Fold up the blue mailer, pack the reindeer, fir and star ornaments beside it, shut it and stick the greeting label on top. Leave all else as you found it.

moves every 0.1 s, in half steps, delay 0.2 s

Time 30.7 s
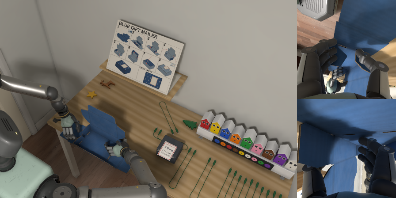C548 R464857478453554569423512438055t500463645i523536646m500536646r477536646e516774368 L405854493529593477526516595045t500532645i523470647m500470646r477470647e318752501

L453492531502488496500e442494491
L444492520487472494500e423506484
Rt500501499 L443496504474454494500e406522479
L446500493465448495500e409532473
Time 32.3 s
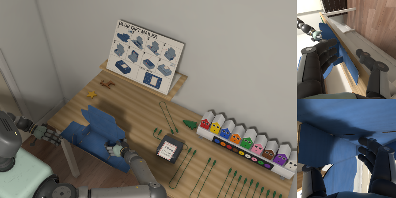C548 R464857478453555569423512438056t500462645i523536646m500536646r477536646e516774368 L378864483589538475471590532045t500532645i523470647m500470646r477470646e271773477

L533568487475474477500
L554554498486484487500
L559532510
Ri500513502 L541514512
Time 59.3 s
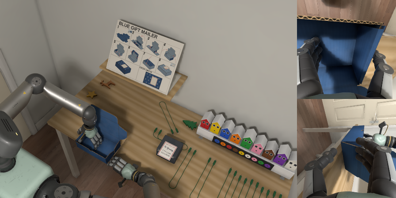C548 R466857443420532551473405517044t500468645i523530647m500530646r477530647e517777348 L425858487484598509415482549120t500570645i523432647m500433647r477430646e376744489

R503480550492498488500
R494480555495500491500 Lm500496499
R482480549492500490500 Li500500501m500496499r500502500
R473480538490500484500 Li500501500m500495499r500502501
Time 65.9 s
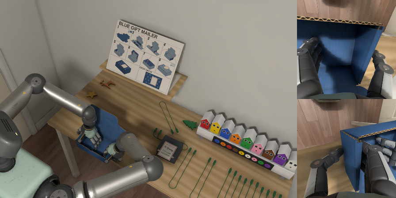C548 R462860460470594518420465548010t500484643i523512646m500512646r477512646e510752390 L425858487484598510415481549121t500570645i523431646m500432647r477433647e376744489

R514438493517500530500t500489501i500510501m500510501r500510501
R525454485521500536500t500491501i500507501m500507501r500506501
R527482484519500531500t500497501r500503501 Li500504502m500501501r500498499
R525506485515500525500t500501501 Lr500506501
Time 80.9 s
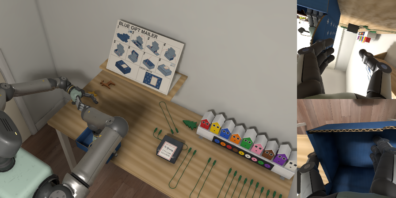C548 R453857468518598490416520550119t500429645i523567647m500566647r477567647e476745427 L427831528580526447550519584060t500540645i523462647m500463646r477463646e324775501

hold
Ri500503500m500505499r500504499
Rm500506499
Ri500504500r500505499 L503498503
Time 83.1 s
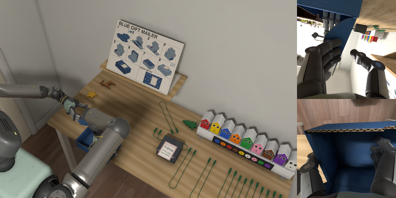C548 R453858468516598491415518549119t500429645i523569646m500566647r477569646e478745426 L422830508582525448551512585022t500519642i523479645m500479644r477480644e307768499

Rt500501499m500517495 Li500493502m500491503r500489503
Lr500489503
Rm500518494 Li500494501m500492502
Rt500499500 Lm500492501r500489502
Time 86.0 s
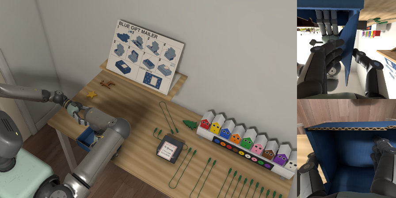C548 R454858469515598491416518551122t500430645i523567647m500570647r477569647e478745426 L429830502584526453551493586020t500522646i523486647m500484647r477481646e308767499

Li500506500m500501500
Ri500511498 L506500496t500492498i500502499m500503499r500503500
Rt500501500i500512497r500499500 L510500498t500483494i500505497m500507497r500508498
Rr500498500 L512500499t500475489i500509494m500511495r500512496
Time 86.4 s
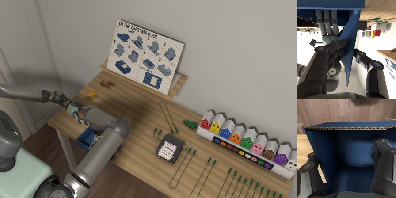C548 R454858469515598491416518551122t500429645i523566647m500569647r477571646e478745426 L429830501584526453550493586018t500523646i523493647m500487647r477480647e308767499

Ri500513496 L510500498t500477489i500511494m500512495r500511496
L507500499t500482491i500512494m500512495r500510496
Ri500514496r500498501 L507500499t500486494i500512495m500511496
L507500499
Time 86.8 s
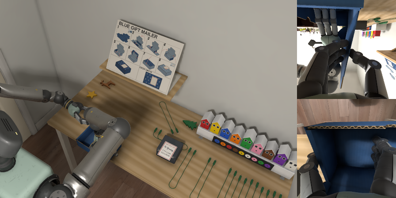C548 R454858469515598491415518550121t500429645i523566648m500569647r477570646e478745426 L430830501584526453550493586002t500512642i523496645m500492645r477487645e309767500

Ri500515495 L509500500r500507498
Rr500499500 L510500498r500506498
Ri500516495 L510500498
Ri500516495
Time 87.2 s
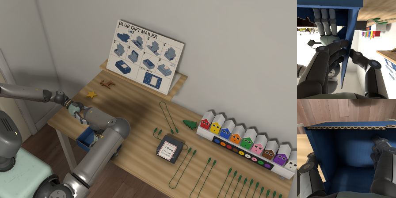C548 R454858469515598491415518550121t500430645i523566648m500569647r477569647e478745426 L431830502584526453550493586001t500512642i523497645m500493645r477489644e310767500

Ri500517494
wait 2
Ri500518494 L503500495t500490496i500508496m500507497r500504499
L497500492t500497499i500503499m500502499r500501500
L492500494t500501500i500499500m500499500r500499500
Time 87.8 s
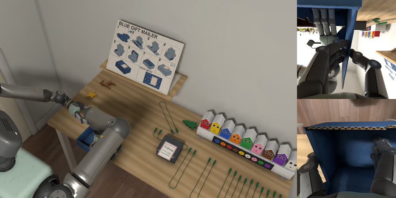C548 R454858469515598490415518550121t500430645i523567647m500569647r477569646e478745426 L431830502584526453550494586001t500512642i523496645m500493645r477489644e310767500

Ri500518493 L485500500
L473502510495500502500i500498500m500499500
R493522492i500517494r500499501 L466502517491500505500t500499499m500499500r500500499
R497496492i500496502m500498501 L474502519494500504500t500500498i500496500m500497499r500498499
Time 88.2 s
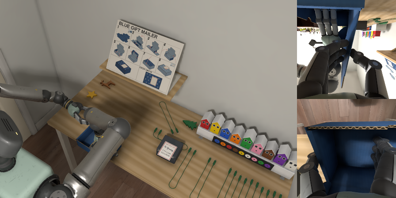C548 R454858469515598491415518550122t500430645i523569647m500570646r477570646e478745426 L429830501584526453551493586006t500515643i523496645m500492645r477487645e309767499

R500468491i500487505r500498502 L486502516t500505499i500490501m500490500r500492500
R503440495i500486505m500498501r500497501 L473500520497500503500t500512500i500484501m500485501r500486501
R501426494i500491503r500499500e484450497 L457498526497500503500t500516502i500483502m500483502r500481502
R501430494e490452493 L467498518t500516502i500482501m500485501
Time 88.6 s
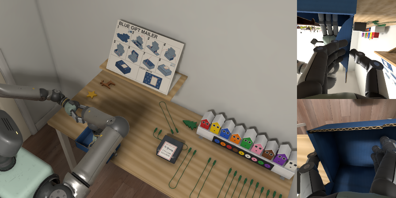C548 R453855469518598489416521550121t500430645i523578644m500569646r477569647e476744427 L424831505584526452550498586011t500517643i523492645m500488645r477484645e306767499

R500440496m500501500e488454492 Lt500514502i500483501m500486501r500488501
R502466496e488472497 Lt500513501i500484500m500487500r500490500
Lt500513500i500486500m500487500r500489500
Lt500513500i500487500m500488500r500488500
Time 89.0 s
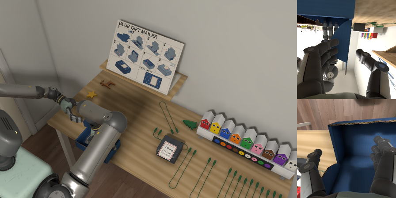C548 R453840468521597488417524550121t500430645i523569647m500568647r477568647e475733425 L417830509583526451551500586046t500534645i523471647m500470647r477466647e303766498

R501500498 Lt500513500i500488500m500488500r500488500
L499498497t500513500i500488500m500488500r500488500
Lt500514500i500488500m500488500r500488500
R502500496 L500498496t500514500i500488500m500488500r500488500
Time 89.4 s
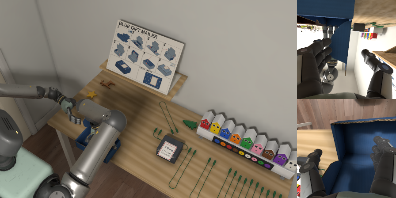C548 R453839468521597488417524550121t500430645i523569647m500569647r477568647e474731424 L418831509583526451551500586075t500548645i523455647m500455647r477453647e303766498

R504502495 L501498494t500512500i500488500m500488500r500488500
Lt500511500i500488500m500488500r500489500
Lt500509500i500491500m500491500r500492500
Lt500506499i500494499
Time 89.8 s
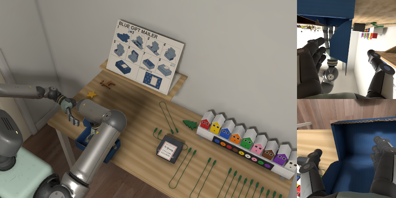C548 R453839468521597488417524550121t500430645i523569647m500569647r477568647e475731424 L418830509583526451551500586105t500563646i523441647m500441647r477438647e303766498

Lt500502500r500500499
Lr500501500
R482498487502496505500 L486500502t500493500i500503500m500503500r500503500
R448500469506490511500 L460500515t500489500i500507500m500506500r500505500
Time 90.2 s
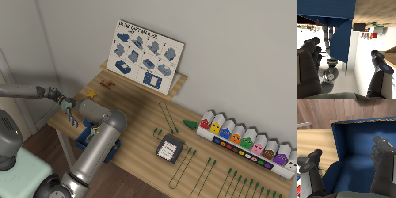C548 R454839468521597488417524550121t500430645i523569647m500569647r477568647e475731424 L418830509583526451551500586121t500571645i523432647m500432647r477431647e303766498

R420502454509486519500 L451500524496490509500t500489499i500509500m500509499r500509500
R402502446511482525500e527506484 L462502529488472525500t500492499i500510500m500510499r500510500
R408514451511482523500e522512490 L477504531485460537500t500494500i500511500m500511500r500511500
R435538465509486518500 L483506532483456541500t500495500i500511500m500511500r500511500
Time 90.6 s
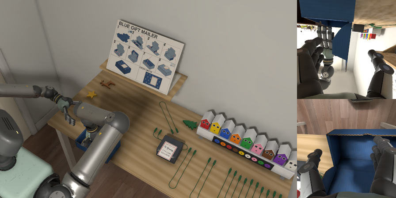C548 R446840464516598491413518546121t500430645i523569647m500569647r477568647e478732422 L412831512583527452550501587109t500563646i523436647m500436647r477435647e298765496

R464558483505492513500 L483508536482454543500t500495500i500512500m500511500r500511500
R488566501 L484510539484452543500t500494500i500511500m500511500r500511500
R512552517 L485508537484454543500t500493500i500505500m500505500r500505500
R528524531 L481508535482454543500t500492500i500504500m500504500r500505500
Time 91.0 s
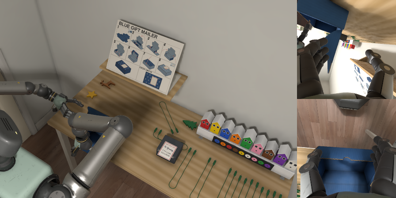C548 R428848456501600500407501536121t500430645i523569647m500569647r477568647e481738422 L406833521584548476513524596087t500555645i523451647m500451647r477450647e290759492

R537504539 L481506535482454543500t500491500
R542498544500502500500e503496497 L483508536484454543500t500497500i500505500m500505500r500504500
R542498544e497496501 L487508538484454543500t500502500i500501500m500501500r500501500
R542498544e497500503 L486508540482454543500t500500499
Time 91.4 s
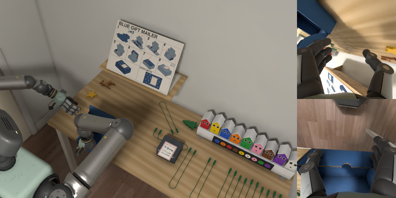C548 R433855462500600500407500536121t500430645i523569647m500569647r477568647e482743423 L401835530570571496471534589073t500548645i523457647m500457646r477457647e291753493

R541498545503502499500e496506505 L484508539482452543500i500499500m500499500r500501500
R540500543e496506505 L484508539484452543500t500489499i500505500m500505500r500506500
R540498543e492508507 L483510541483454545500t500499500i500499500m500499500r500500499
R540498543e490504508 L485510542482454543500t500498500i500499500m500499500r500499500
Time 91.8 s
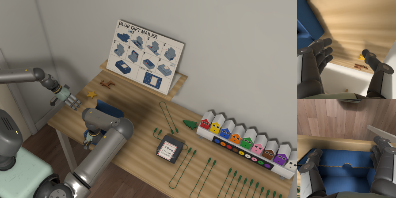C548 R442855472500600500407500537121t500430645i523569647m500569647r477568647e482743423 L397838539544590506432529568071t500547645i523459647m500459646r477458647e304746497

R540498543500502500500 L485510537483456541500
R539498540 L487508533488462536500
R526482525 L492502523492472527500
R507454503 L497500507
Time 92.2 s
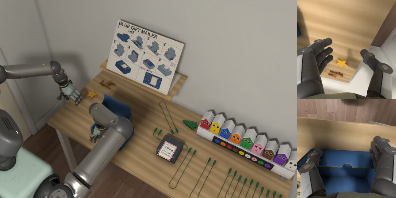C548 R451855482500600500407500538121t500430645i523569647m500569647r477568647e480743425 L393841548512599503407510537067t500543645i523459647m500459647r477459647e328743501

R498432486
R495428478501502498500
R512442464500512500500
R540464442500528500500e550476450 L501500498500500500500
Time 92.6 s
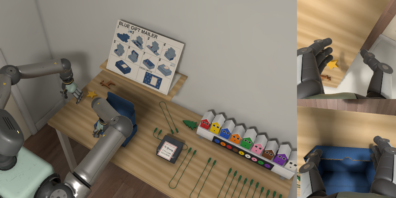C548 R454846485500600500408500538121t500430645i523569647m500569647r477568647e480739423 L392841551500600500403500525067t500543645i523459647m500459647r477458647e341744501

R562482423500540500500e565486435
R569490417499544502500e566494429
R570490416499544502500
R567490417500544500500
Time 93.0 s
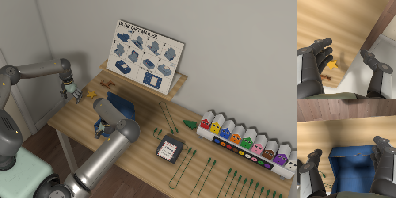C548 R459838476501600500414500551121t500430645i523569647m500569647r477568647e490733412 L391841551500600500403500525067t500543645i523459647m500459647r477458647e341744501

R568490415500544500500
R567490417500544500500
R567492417498544499500e540502415
R569492417498544499500e531500413 L499498497
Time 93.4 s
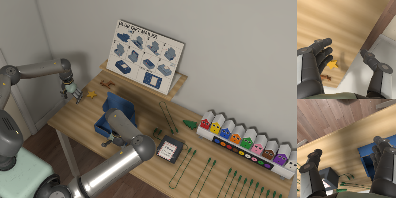C548 R476836455500600501439499579121t500430645i523569647m500569647r477568647e505733393 L392841551500600500403500525067t500543645i523459647m500459647r477458647e341744501

R561490425500540500500
R549492437500532500500
R535494457498522499500
R515498483
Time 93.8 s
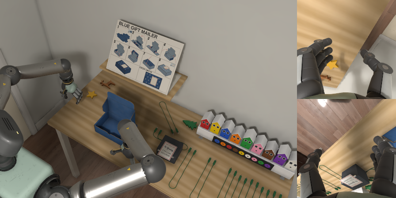C548 R490834438500600501468499595121t500430645i523569647m500569647r477568647e513734373 L392841551500600500403500525067t500543645i523459647m500459647r477458647e341744501

hold
R496498500500500500500
hold
R499498497
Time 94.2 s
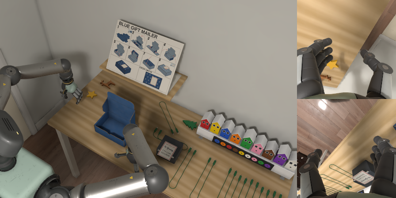C548 R495834432500600500477500597121t500430645i523569647m500569647r477568647e514736366 L392841551500600500403500525067t500543645i523459647m500459647r477458647e341744501

hold
hold
B505496502
B514490507
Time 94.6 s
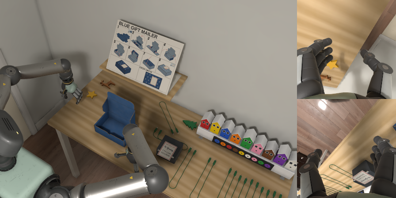C548 R495834432500600500477500597121t500430645i523569647m500569647r477568647e514736366 L392841551500600500403500525067t500543645i523459647m500459647r477458647e341744501

B525482513
B534476517
B541470520
B546467522
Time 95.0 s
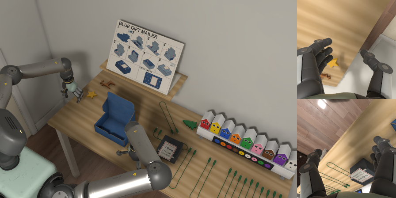C548 R499833437501600501475500597121t500430645i523569647m500569647r477568647e521736372 L393841554500600500403500523067t500543645i523459647m500459647r477458647e345744503

B549465524
B550465525
B548466524
B544469522
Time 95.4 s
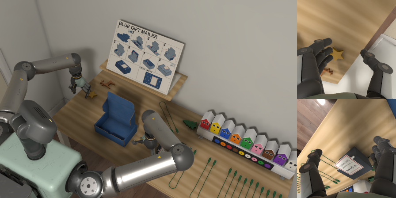C548 R517834455500600500469500595121t500430645i523569647m500569647r477568647e542736391 L404841565500600500401500516067t500543645i523459647m500459647r477458647e358744510

B539472520
B531477516
B523484511
B514490507
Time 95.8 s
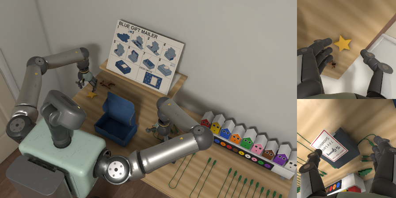C548 R534834475500600500462500593121t500430645i523569647m500569647r477568647e562736412 L413841576500600500400500509067t500543645i523459647m500459647r477458647e370744519

hold
hold
hold
hold
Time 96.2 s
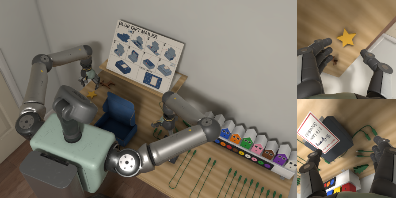C548 R539834482500600500460500592121t500430645i523569647m500569647r477568647e569736420 L416841581500600499400500507067t500543645i523459647m500459647r477458647e374744522

hold
hold
hold
hold
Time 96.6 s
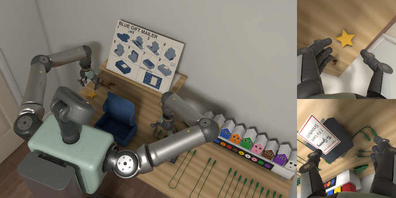C548 R538834482500600500460500592121t500430645i523569647m500569647r477568647e569736420 L415841580500600500400500507067t500543645i523459647m500459647r477458647e374744522

hold
hold
L501530489500524500500t500501500i500499500m500499500r500499500
L500562480500546500500
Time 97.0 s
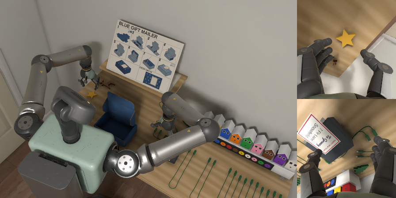C548 R538834482500600500460500592121t500430645i523569647m500569647r477568647e569736420 L415841580500600500400500507067t500543645i523459647m500459647r477458647e374744522

L500574480501546498500e499546506
L500568487501536498500
L500556491503520499500
L500540496
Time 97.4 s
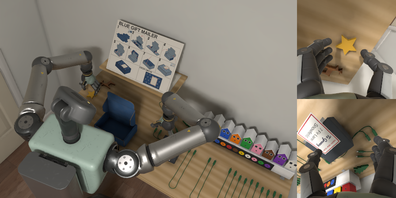C548 R538834482500600500460500592121t500430645i523569647m500569647r477568647e569736420 L416852577500600499405500532068t500544645i523458647m500458646r477458647e374749522

L499530497500502500500
L499524497
L498514499
hold
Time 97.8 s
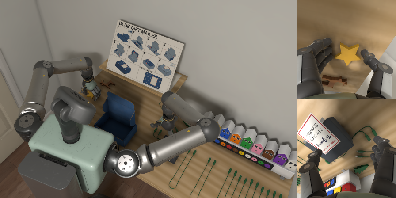C548 R538834482500600500460500592121t500430645i523569647m500569647r477568647e569736420 L416862577500600500409500540068t500544645i523458646m500458646r477458647e374755523

hold
hold
L498506499t500498500i500502500m500502500r500502500
L498498499i500501500m500501500r500501500
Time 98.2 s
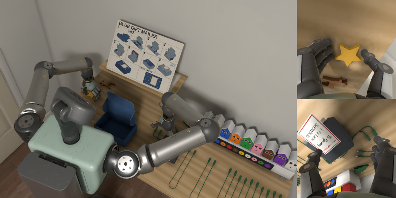C548 R538834482500600500460500592121t500430645i523569647m500569647r477568647e569736420 L416862577500600500409500541068t500544645i523458646m500458646r477458646e375755523

Lt500489500i500505500m500505500r500505500
Lt500479497i500510499m500510499r500511499
Lt500473495i500514499m500514499r500515499
L498498495t500480496
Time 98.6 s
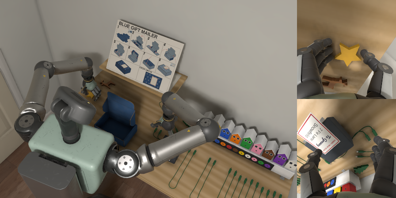C548 R538834482500600500460500592121t500430645i523569647m500569647r477568647e569736420 L416862577500600500409500541065t500542645i523459646m500459646r477459646e375755523

Lt500508502i500498501m500498501r500498501
Lt500519503i500491501m500492501r500491501
Lt500521503i500491501m500492501r500490501
Lt500511501m500492500r500491500
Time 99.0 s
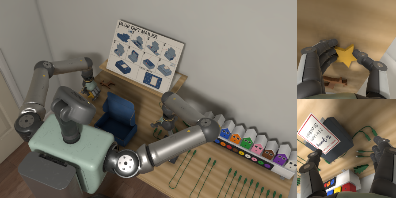C548 R538834482500600500460500592121t500430645i523569647m500569647r477568647e569736420 L416862576500600500409500541039t500524643i523471646m500468646r477469646e374755523

Lm500496500r500496500
Lt500498500i500502500m500502500r500502500
Lt500495500i500505500m500505500r500505500
hold
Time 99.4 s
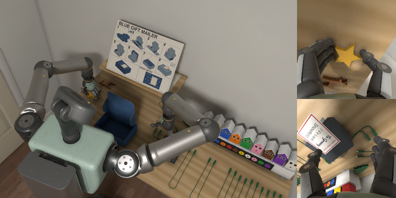C548 R538834482500600500460500592121t500430645i523569647m500569647r477568647e569736420 L416862576500600500409500541064t500541645i523462647m500460647r477459647e374755523

Lt500495500i500505500m500505500r500505500
Lt500495500i500505500m500505500r500505500
Lt500495500i500505500m500505500r500505500
Lt500495500i500505500m500505500r500505500
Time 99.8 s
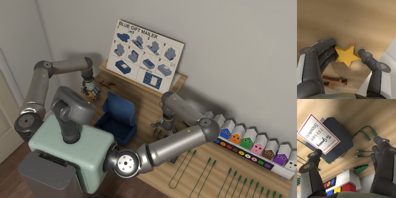C548 R538834482500600500460500592121t500430645i523569647m500569647r477568647e569736420 L416862577500600500409500541056t500538645i523467647m500464647r477464647e374755523

Lt500494500i500505500m500505500r500505500
Li500505500m500505500r500505500
Lt500494500i500505500m500505500r500505500
Lt500494500i500505500m500505500r500505500
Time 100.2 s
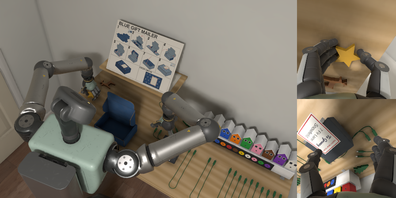C548 R538834482500600500460500592121t500430645i523569647m500569647r477568647e569736420 L416862577500600500409500541046t500534645i523472647m500470647r477469647e374755523

Lt500494500i500505500m500505500r500505500
Lt500499499i500505500m500501500r500506500
Li500505500r500501500
Li500505500
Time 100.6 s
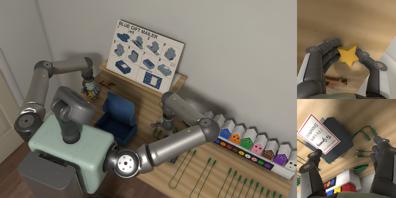C548 R538834482500600500460500592121t500430645i523569647m500569647r477568647e569736420 L416862577500600500409500541038t500530646i523478647m500474647r477474647e374755523

Li500505500
Lt500499500i500505500
Li500505500r500499500
Li500505500
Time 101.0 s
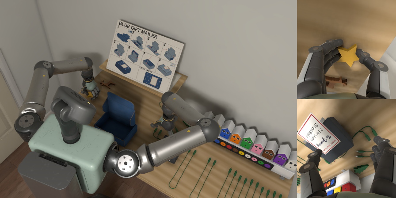C548 R538834482500600500460500592121t500430645i523569647m500569647r477568647e569736420 L416862576500600500409500541039t500531645i523484647m500474647r477475647e374755523

Li500505500
Li500505500
Li500505500
Li500503500r500501500
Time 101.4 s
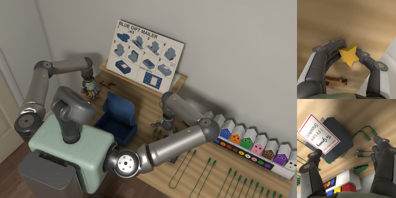C548 R538834482500600500460500592121t500430645i523569647m500569647r477568647e569736420 L416862576500600500409500541039t500531645i523489647m500474647r477475647e374755523

Lt500494499i500501499m500504499r500504499
Lt500489497i500501498m500506498r500506498
Lt500486496i500504497m500508498r500507498
hold
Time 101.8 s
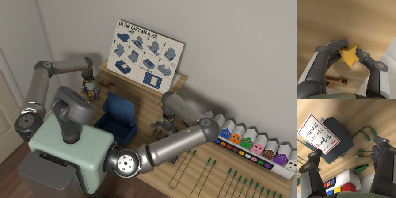C548 R538834482500600500460500592121t500430645i523569647m500569647r477568647e569736420 L416862576500600500409500541039t500531645i523493647m500474647r477475647e374755523

L499498497i500504499m500509498r500507498
Li500502500
hold
hold
